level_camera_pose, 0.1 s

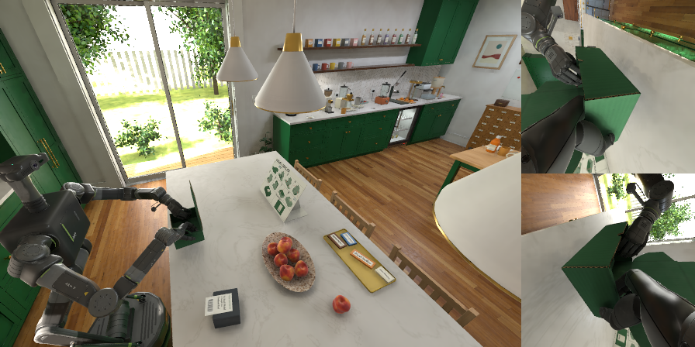R -385 922 837, 59 76 27, -42 0 91, 4, tips 15 34 124, 21 54 125, 4 54 126, -13 54 122, -28 52 109. L -477 944 1032, 65 69 31, -43 0 90, 4, tips 11 -36 123, 21 -56 124, 3 -56 126, -12 -57 121, -27 -56 109. Base. Camera 1042, -1 53 85, 100 1 0
R404730459559576527458500591004t500500500i500500500m500500500r500500500l500500500 L381736508565569531457500590004t500500500i500500500m500500500r500500500l500500500 B500500500

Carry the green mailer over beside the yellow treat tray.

R404731459559576527458500591000t502521492i499491497m500494498r501494497l501499500 L381736508565569532456500590001t503481493i500505498m501510496r499502499l500501500 B500506500
